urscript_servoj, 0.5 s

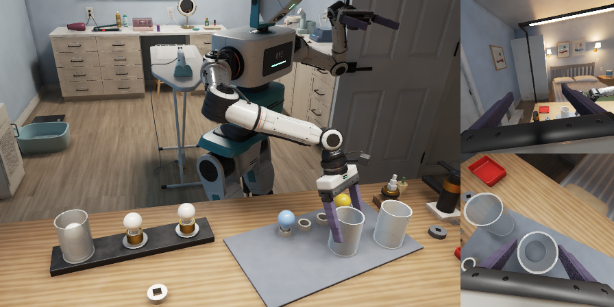R joints 88 53 -105 89 -112 58 56, 603 -340 82, 42 -8 -91, -17 -99 0, 106. L joints 44 55 14 143 -104 74 30, 424 203 536, 84 -53 -7, -53 -84 3, 128. Torso joints 388. Base. Camera 800 -1173 735, -52 71 -48, 80 60 2
servoj([1.5388, 0.9234, -1.8261, 1.5605, -1.9631, 1.0147, 0.9695]) # right
rq_move(44) # right
servoj([0.7593, 0.9570, 0.2482, 2.4876, -1.8090, 1.3001, 0.5258]) # left
rq_move(0) # left
set_torso([0.388])
set_base([0.000, 0.000, 0.0000])

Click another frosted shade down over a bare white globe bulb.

servoj([1.5317, 0.9210, -1.8270, 1.5563, -1.9685, 1.0076, 0.9724]) # right
rq_move(116) # right
set_base([0.000, 0.000, -0.0003])
